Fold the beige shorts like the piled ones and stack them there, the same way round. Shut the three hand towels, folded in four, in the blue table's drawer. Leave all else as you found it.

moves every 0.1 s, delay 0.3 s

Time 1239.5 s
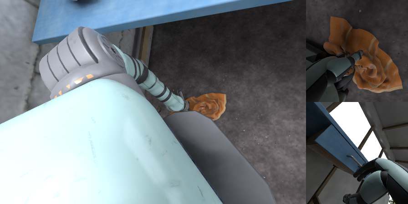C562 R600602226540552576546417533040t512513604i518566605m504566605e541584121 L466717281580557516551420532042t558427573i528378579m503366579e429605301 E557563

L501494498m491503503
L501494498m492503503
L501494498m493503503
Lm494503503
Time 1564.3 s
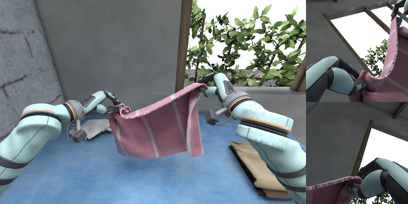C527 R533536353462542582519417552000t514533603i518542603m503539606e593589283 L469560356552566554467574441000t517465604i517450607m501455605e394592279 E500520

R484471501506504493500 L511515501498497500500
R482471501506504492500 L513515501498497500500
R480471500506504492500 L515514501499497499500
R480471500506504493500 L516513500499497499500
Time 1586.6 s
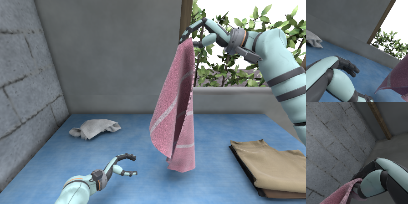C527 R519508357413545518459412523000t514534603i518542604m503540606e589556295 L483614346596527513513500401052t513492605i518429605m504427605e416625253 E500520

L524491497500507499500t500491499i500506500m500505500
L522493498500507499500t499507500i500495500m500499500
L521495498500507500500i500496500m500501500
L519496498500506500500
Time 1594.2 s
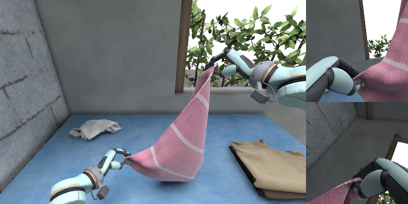C527 R539528353441550563482416551000t514535603i518542604m503540606e619556269 L474601342569558543508553416000t514463603i519452606m505456604e407623250 E500520

R508514495499511499500 L480483503509495508500
R507514496499510500500 L481483503508495508500
R506515497499510500500 L483482503508495508500
R506515496499510499500 L485482503509495508500
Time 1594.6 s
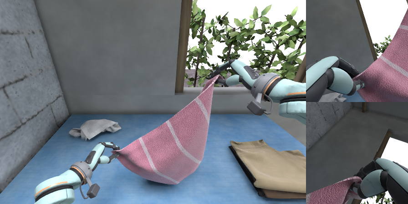C527 R544534352453552571490417555000t514535603i517542604m503540606e620563267 L465595345558560556507564424000t514463603i519452606m505456604e403621250 E500520

R505515496499509499500 L486481502508496507500
R504516496499506500500 L487480501506497505500
R504517496 L487479502505497504500
R504519496 L488478502504498503500
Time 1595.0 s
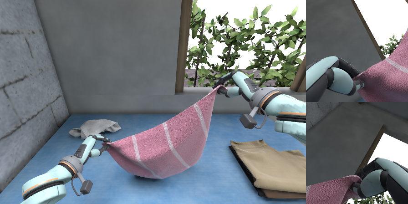C527 R547541351464553577498418557000t514535603i517542604m503540606e619570267 L457588347547558567504574433000t514463603i519452606m505456604e400619251 E500520

R504520496 L490477501503498502500
R504521496e502513490 L490475501503498502500
R504522496e502514489 L490473501503498503500
R503523496e500516490 L492472501503498503500
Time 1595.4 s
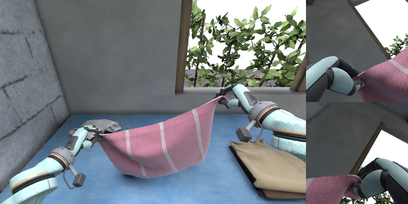C527 R549550350466554577501418557000t514535603i517542604m503539606e619577263 L452579348541556572501579438000t514463603i519452606m505456604e397615255 E500520

R502520496500501500500e498515491 L493475501503499502500
R501515497 L495481500502499502500
R500508498 L497487499
hold
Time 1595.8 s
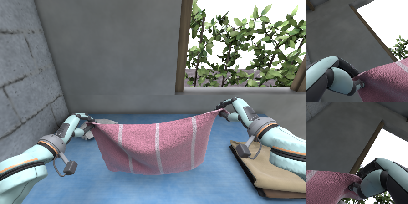C527 R551560348466554577501418557000t514535603i517542604m503539606e620583258 L448567349536554576500581442000t514463603i519452606m505456604e393609260 E500520

R500499499
hold
hold
hold
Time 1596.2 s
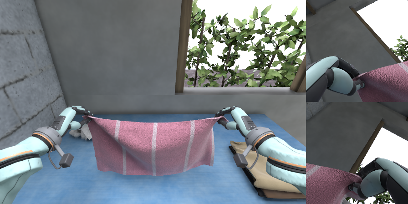C527 R551564348467554578501418557000t514535603i517542604m503539606e619585257 L447564350535554576499582442000t514463603i519452606m505456604e392608262 E500520

hold
hold
hold
hold
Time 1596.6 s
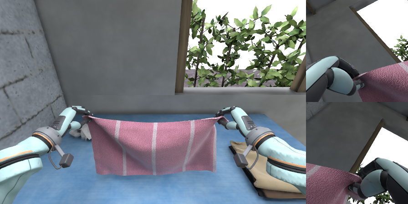C527 R551564348467554578501418557000t514535603i517542604m503539606e619585257 L447564350535554576499582442000t514463603i519452606m505456604e392608262 E500520

hold
hold
hold
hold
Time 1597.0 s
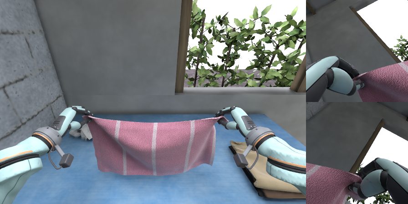C527 R551564348467554578501418557000t514535603i517542604m503539606e619585257 L447564350535554576499582442000t514463603i519452606m505456604e392608262 E500520

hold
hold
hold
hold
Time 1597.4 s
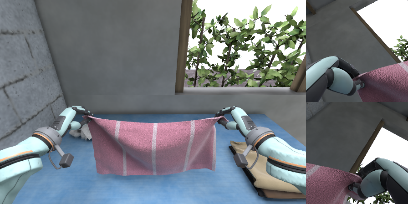C527 R551564348467554578501418557000t514535603i517542604m503539606e619585257 L447564350535554576499582442000t514463603i519452606m505456604e392608262 E500520

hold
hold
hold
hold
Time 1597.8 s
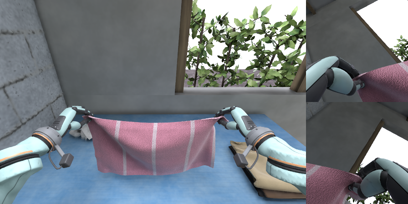C527 R551564348467554578501418557000t514535603i517542604m503539606e619585257 L447564350535554576499582442000t514463603i519452606m505456604e392608262 E500520

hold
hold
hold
E500503
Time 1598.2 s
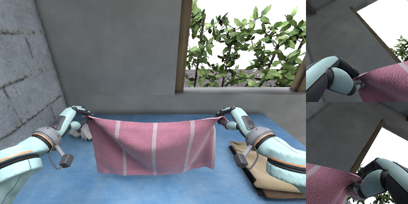C527 R551564348467554578501418557000t514535603i517542604m503539606e619585257 L447564350535554576499582442000t514463603i519452606m505456604e392608262 E500520

E500517
E500537
E500548
E500539
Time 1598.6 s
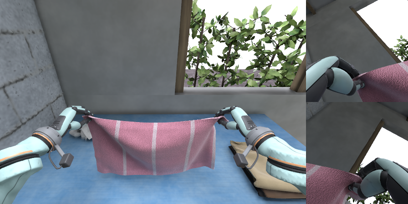C527 R551564348467554578501418557000t514535603i517542604m503539606e619585257 L447564350535554576499582442000t514463603i519452606m505456604e392607262 E500521

hold
hold
hold
hold
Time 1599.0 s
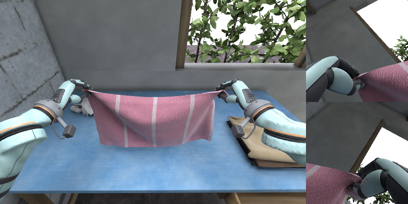C537 R551560350467554578501418557000t514535603i517542604m503539606e619581258 L447560351535554576499582442000t514463603i519452606m505456604e393604264 E500531

hold
hold
hold
hold
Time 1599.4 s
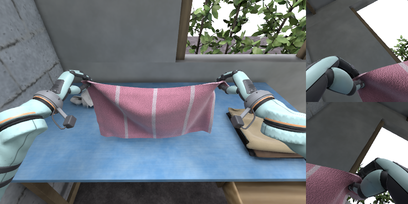C538 R551560350467554578501418557000t514535603i517542604m503539606e619581258 L447560352535554576499582442000t514463603i519452606m505456604e393603264 E500532

B494500500
B482499500
B469498499
B457498499
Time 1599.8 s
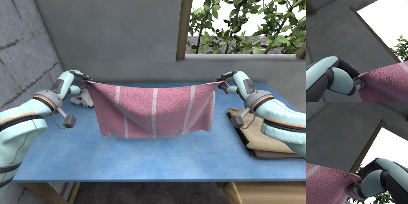C538 R551560350467554578501418557000t514535603i517542604m503539606e619581257 L447560352535554576499582442000t514463603i519452606m505456604e392603263 E500532

B448498499
B443497499
B443497499
B446497499
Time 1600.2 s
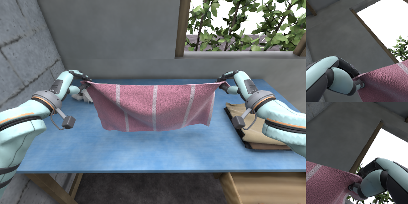C538 R551560349467554578501418557000t514535603i517542604m503539606e620581253 L447560350535554576499582442000t514463603i519452606m505456604e392603259 E500532

B453498499
B464498499
B478499500
B491500500
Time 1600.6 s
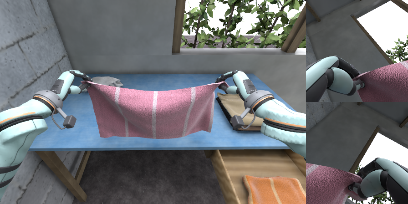C538 R551560351467554578501418557000t514535603i517542604m503539606e619581257 L447560352535554576499582443000t514463603i519452606m505456604e393603263 E500532

hold
hold
hold
hold
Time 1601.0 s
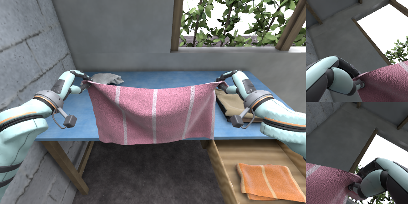C538 R551559351467553578501418557000t514535603i517542604m503539606e619581260 L447559352535554577499582443000t514463603i519452606m505456604e393604266 E500532

hold
hold
hold
hold
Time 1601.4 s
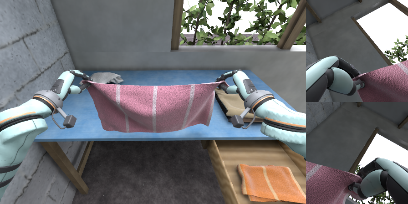C538 R551560350467554578501418557000t514535603i517542604m503539606e619581258 L447560351535554576499582443000t514463603i519452606m505456604e392603264 E500532

hold
hold
hold
R500504496 L500504496
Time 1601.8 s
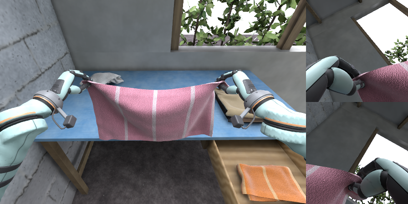C538 R551560350467554578501418557000t514535603i517542604m503539606e619581258 L447560352535554576499582442000t514463603i519452606m505456604e393603264 E500532

R500510494 L499511493
R500516491 L499517491
R500521490 L499521489
R500523492 L499523491
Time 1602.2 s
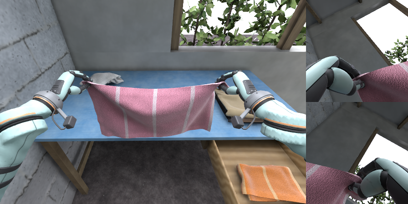C538 R551561349467554578501418557000t514535603i517542604m503539606e619583257 L447562351535554576499582442000t514463603i519452606m505456604e393605261 E500532

R500524494 L499523494
R499524497500499500500 L500524497
R500524499 L500524499
R500523500e494513492 L500523500
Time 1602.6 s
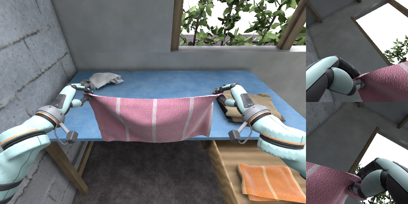C538 R551571346467554578501418557000t514535603i517542604m503539606e617591251 L446571347535554576499582443000t514463603i519452606m505456604e394611252 E500532

R500522500 L500522500
R500519501 L500519501
R499516504 L500517504
R499514510 L499514510
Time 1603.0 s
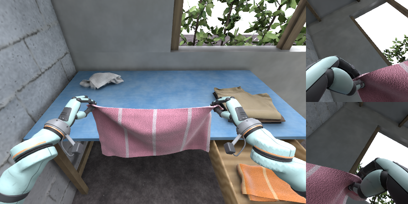C538 R551582346466554577501418557000t514535603i517542604m503539606e615598246 L446582347535554576499582443000t514463603i519452606m505456604e397615246 E500532

R500512516 L499512516
R500510518499501500500 L500510518
R500508518 L500509518499500500500
R500507519498500500500 L500507519498500500500
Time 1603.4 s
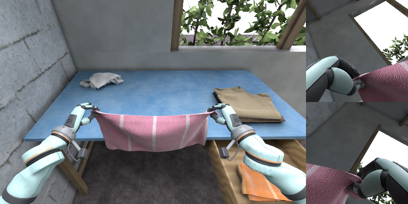C538 R551590350466554577501418557000t514535603i517542604m503539606e610602247 L446590351535554576499582443000t514463603i519452606m505456604e399616246 E500532

R500506520498500500500 L499506520
R500506520498500500500 L499506520498500500500
R500506521498500500500 L500506521
R500506521498500500500 L500506521498499500500
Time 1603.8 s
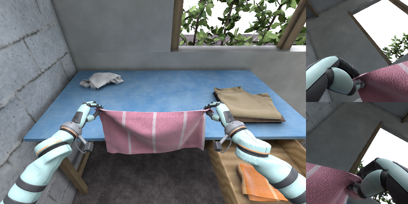C538 R551595359467555576501419559000t514535603i517542604m503539606e607603253 L447595360535555575499581441000t514463603i519452606m505456604e400615252 E500532

R500506520498500500500 L499506520
R500506520498501500500 L499506520498500500500
R500506520498501500500 L500507520498500500500
R500507520498500499500 L500507520498500500500
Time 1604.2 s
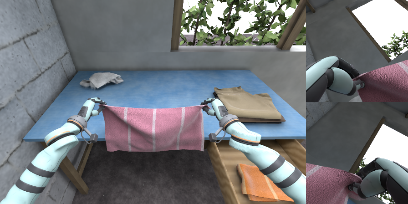C538 R551598369466557575501421561000t514535603i517542604m503539606e604601260 L447599370535558574500579439000t514463603i519452606m505456604e402613260 E500532

R500507520497500499500 L500507520498500500500
R500507520 L499506520498500500500
R500507519498500500500 L499506520497500501500
R500507520497500500500 L499506520
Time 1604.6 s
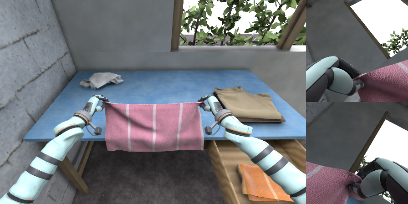C538 R552602378467560573500423564000t514535603i517542604m503539606e600599268 L447602379536560572499577436000t514463603i519453606m505456604e404609267 E500532

R500506520 L500507520498500500500
R501506520498501500500 L500507520498500500500
R500506520498501500500 L500505520498499500500
R500505520498500500500 L500505520498499500500
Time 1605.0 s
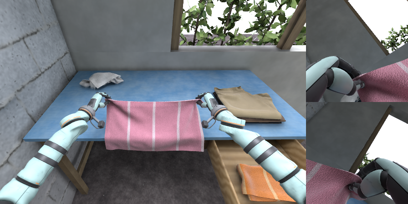C538 R552606388466563570500425567000t515535603i517542604m503539606e595597275 L447606389535562570499575434000t514463603i519453606m505456604e406604276 E500532

R500505520498500500500 L500506520498500500500
R500505521498501500500 L500505520498500500500
R500505520498501500500 L500504519498500500500
R500503514 L500503515
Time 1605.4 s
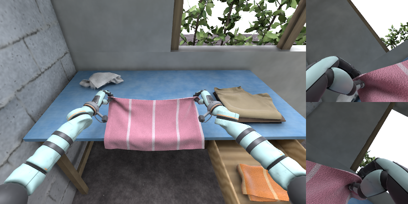C538 R552610397466564569501427569000t515535603i517542604m503539606e589593283 L447610398535564568499573431000t514463603i519453606m505456604e409597284 E500532

R500501508499500499500 L499501509499500501500
R500499503
L500497499
hold
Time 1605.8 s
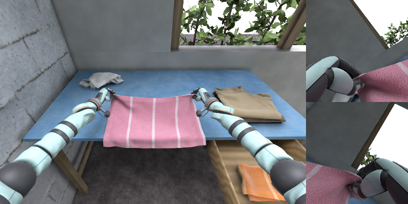C538 R552613405466566567501429570000t515535603i517542604m503539606e581589289 L447613406536566566499571430000t514463603i519453606m505456604e414589291 E500532

hold
hold
hold
L500498497
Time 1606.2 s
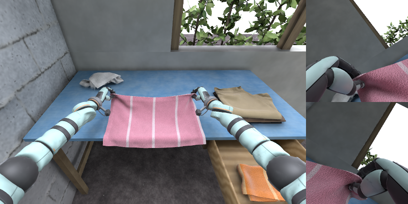C538 R552613406467566567500429571000t515535603i517542604m503539606e581588290 L447613407535566566499571429000t514463603i519453606m505456604e414588292 E500532

R500498497
hold
hold
L501498498
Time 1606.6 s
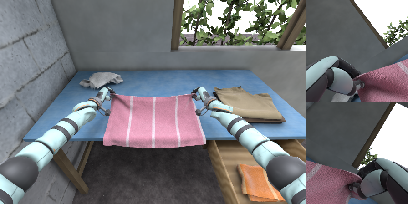C538 R552613406467567567500429571000t515535603i517542604m503539606e581588289 L447613407535566566499571429000t514463603i519453606m505456604e413589291 E500532

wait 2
B506500500
B519499500
B532499500
B539499500
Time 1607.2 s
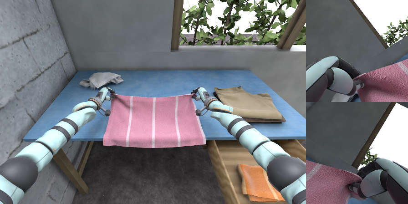C538 R552613406467566567500429571000t515535603i517542604m503539606e581588290 L447613407535566566499571429000t514463603i519453606m505456604e414589293 E500532

B539498501
B532499501
B519500500
hold
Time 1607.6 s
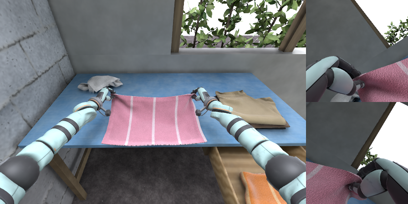C538 R552614406467567567500430571000t515535603i517542604m503539606e581588292 L447614407535567566499571429000t514463603i519453606m505456604e414588294 E500532

hold
hold
hold
hold
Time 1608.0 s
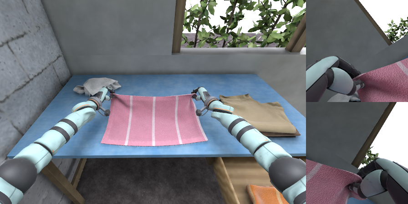C538 R552613405467567567500429571000t515535603i517542604m503539606e582589287 L447613406535566566499571429000t514463603i519453606m505456604e413589289 E500532

hold
hold
hold
hold
